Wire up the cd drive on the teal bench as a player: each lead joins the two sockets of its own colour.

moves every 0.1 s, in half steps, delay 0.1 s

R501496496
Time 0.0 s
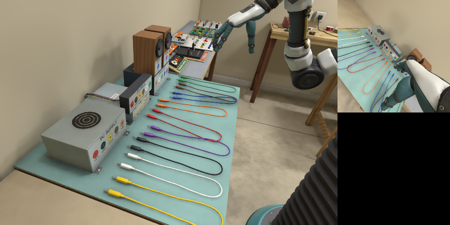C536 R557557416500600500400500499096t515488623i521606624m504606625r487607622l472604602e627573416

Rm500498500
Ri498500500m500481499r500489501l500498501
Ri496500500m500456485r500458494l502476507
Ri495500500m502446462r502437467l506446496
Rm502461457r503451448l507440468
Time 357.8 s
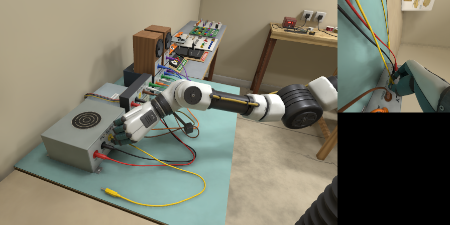C536 R469604354422559520470493405000t515536625i516556626m507545563r489543556l478542551e592576362

hold
hold
R491496503t502527488i505474487
R488496504t501529487i505473486
R487496506i505472486
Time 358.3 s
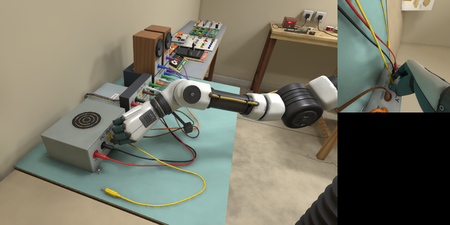C536 R469604354422559520470493405000t516536624i516556626m507545563r489543556l478542551e591575362

R485496506
R484496503
Rt503529487
R489496503
R492494504
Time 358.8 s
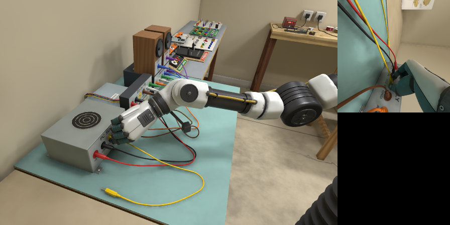C536 R468604354422559520470493405000t516537624i517556625m507545563r489543556l478542551e590574362

R494494506
R494498506
R492500504
hold
hold
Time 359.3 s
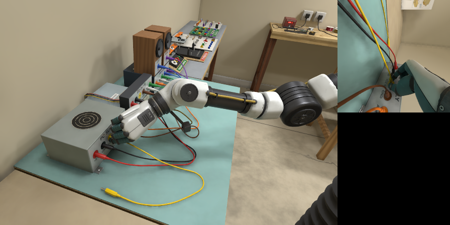C536 R468604354422559520471493405000t516537624i517556626m507545563r489543556l478542551e590574362

R491498503
R491496503
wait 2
R497496501t501515495i502485494
R503494499t499500500i500499500
R509486497t500498500i500502500
R520478492t500496500i500504500
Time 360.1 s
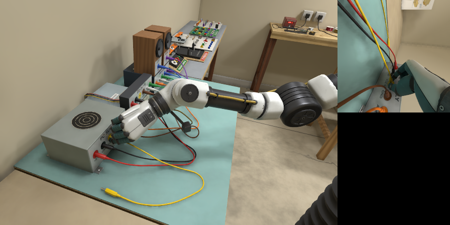C536 R468604354422559520470493405000t516536625i517557626m507545563r489543556l478542551e590574362

R530468478t500495499i499506499m500500502r500499502l500499501
R534466461499502502500t500496500i499505500m500497504r501497503l501498505
R523476438501506503500i499503500m500499507r500498506l500499503
R509490417501508503500m499500504r500499504l501498503
R499496403503508503500i499500500m499500503l501498503
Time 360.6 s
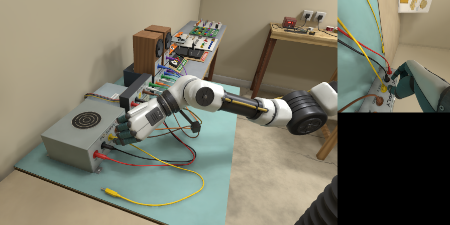C536 R473598347421558522469493405008t515530624i516563626m507542567r490540560l478540555e596580358

R497496402503508505500m500500502r500500502
R499498409m500500502r500500502
R501500422m500500502r500500502l500500502
R501500441t499500500m500500502r500500502
R501502460m500500502r500500502
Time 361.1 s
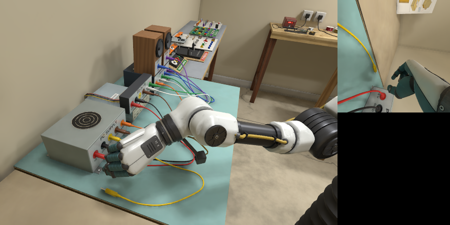C536 R473598324421556526464493407008t516530625i515564626m506543571r490540564l479538558e597579339

R501502479l500501501
R501498490m500501502
hold
hold
Rl501500500
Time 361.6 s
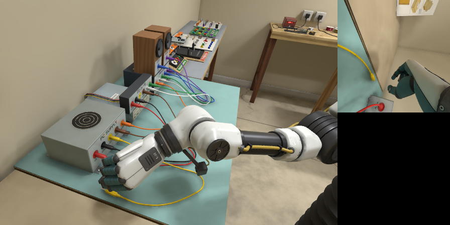C536 R473599318421556526464493407008t515530625i515564626m507543574r490540566l478539560e596578335

hold
R503498499
R504508501500502500500
R504520501
R504536499500502500500
R504548499500504500500
R504554499
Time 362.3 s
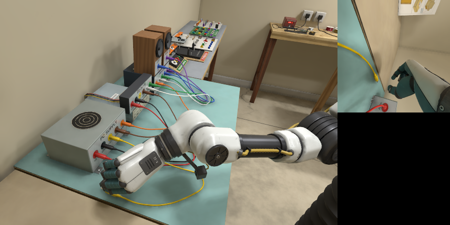C536 R473604319422556527463493407008t515530625i515563626m507544574r490540566l479539560e597579335

R504548499
R504536501
R504522501
R503508499
Rt501500500
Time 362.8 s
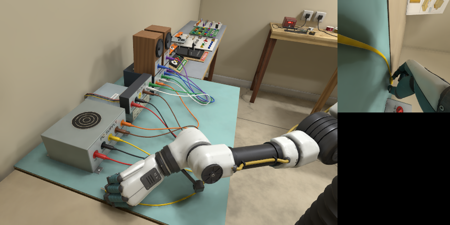C536 R473615319422556528462493408008t514530624i515563626m507544574r490540566l479539560e597579336

Rt502500500
Rt503500500
Rt503506500i501494500
Rt502505500
Rt502506500i501494500
Rt502506500i501494500
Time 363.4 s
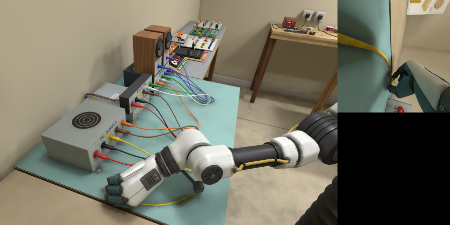C536 R473616319422556528462493408004t513533625i516559626m507544574r490540566l479539560e597579335

Rt502506500i500496500
R503500499t502506498i501493497m500500499
Rt503511496i502488495m500500497r500501498l500500498
Rt503516494i503483493r500500497
Rm500500497r500500497l501500497
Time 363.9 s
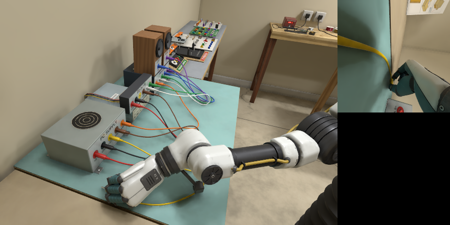C536 R473616319422556528462493408000t513535625i516557626m507544573r490540565l479539559e597579335

Rt503516494m500500497r500500497
Ri503483494m500500497r500500497l501501497
Rm500500497r500500497
hold
Ri503483493m500500497r500501497l500500498
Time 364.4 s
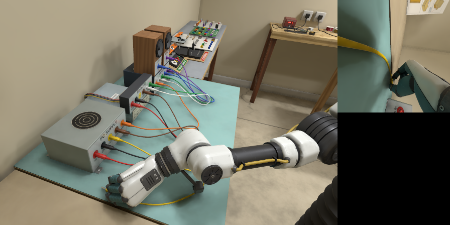C536 R473616319422556528462493408000t513536624i516557626m507544568r490540560l479540555e597579336

R503498499
R504484501m500500497r500501498l500500498
R504466501
R506438506t503514496i502486495m500501498r499501499l500501499
R511424512t503509498i502491497m500501498r499501499l500501499
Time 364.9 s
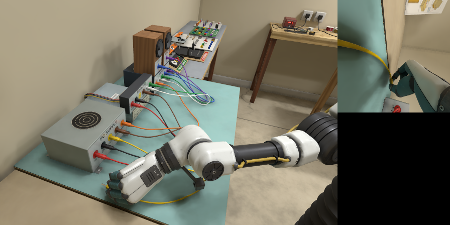C536 R473612320422556528462493408000t513536624i516556626m507544564r490541557l479540552e598579336

R520426530t502508498i501493498m500501499r500501499
R526442549r500501500
R539458574500498500500t502510497i501492497m500500501
R546470589t502511497i502489496r500501500
R550478597500498500500t502509497i502491497
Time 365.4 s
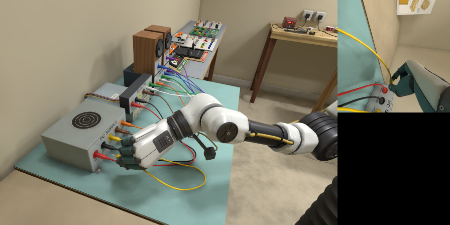C536 R480597332422556528463493408001t514535625i516557626m507545564r490542557l478541551e602584343

R552480597500498500500t502511497i502490497m500500499
R552482597500498500500t502512496i502488496
R552482597500498500500t502514496i502486495r500500499l500501500
R552484597500498500500t502515495i502485494
R552486597500496500500t502510497i501490496
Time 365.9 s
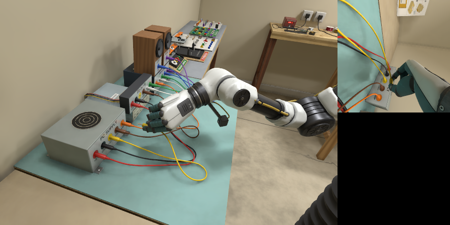C536 R493593358421556526464493407000t514536624i517556626m507545563r490543556l478542551e612589370

R552490597t501508498i500492497
R552492597500498500500m500500501r500500501
R550502590500498500500l501499501
R545510580
R530524554
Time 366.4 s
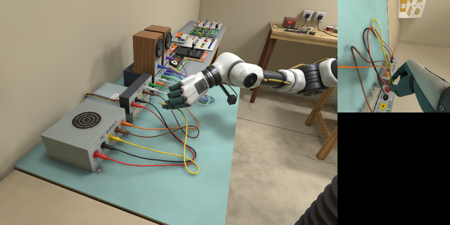C536 R506593383421556524467493406001t514535625i516557626m507545564r490543557l478541552e627576406

R516530528
R505514510502498501500
R498488506
R482470511
R461466523
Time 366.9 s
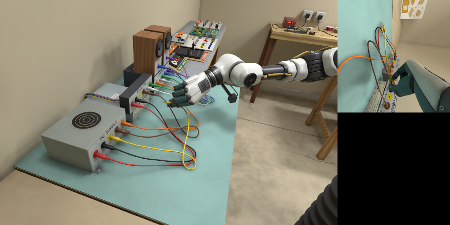C536 R508595390420556523468493406001t514535625i516557626m507545564r490543557l479541552e632568415

R440476535
R432492539
R446508530
R465520518t502510497i502490497
R478522510t501508497i501492497
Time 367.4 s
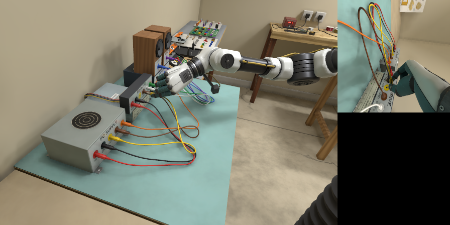C536 R493594399420556523468493406001t514535625i516557626m507545564r490543557l479541552e619569410

R484516505
R491508503
hold
hold
R503494499
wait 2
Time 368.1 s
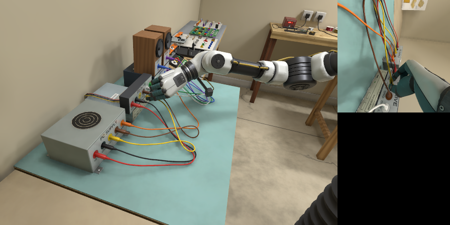C536 R490597400420556523468493406001t514535624i516557625m507545564r490543557l479541552e614570405

hold
R499496497499500497500
R494496498497500495500
R492496497
R494496498
R496496501
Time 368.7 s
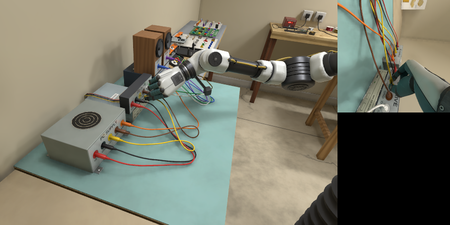C536 R488597400422558523468493406001t514535624i516557625m507545564r490543557l479541552e612570404

R496496501
hold
hold
hold
R500494500t502510497i502491497
R499494502i502490497l500501499
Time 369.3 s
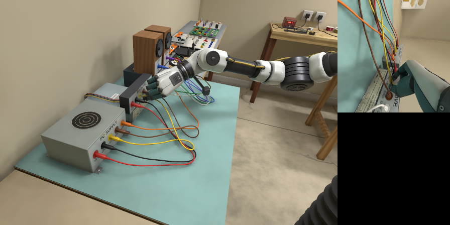C536 R487597400422558523467493406001t513535624i516557625m507545564r490543557l479541552e611570403

R497494501t501510497m500500499r499500499
R497496501
Rt501511497i501489496
Rt502513496i502487495
R500496500500500500500t502515495i502485494
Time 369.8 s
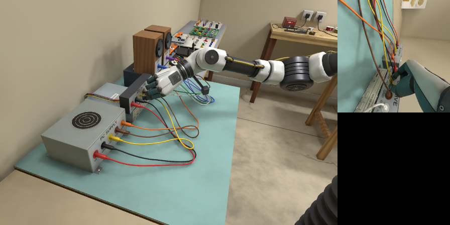C536 R487597401422558523468493406000t514535624i517556626m507545563r490543556l478542551e610570403

Rt502517495i502484494
Rt503520493i503481492
R498496499t503521493i504480492
R496496501t503520492
Rr500501499
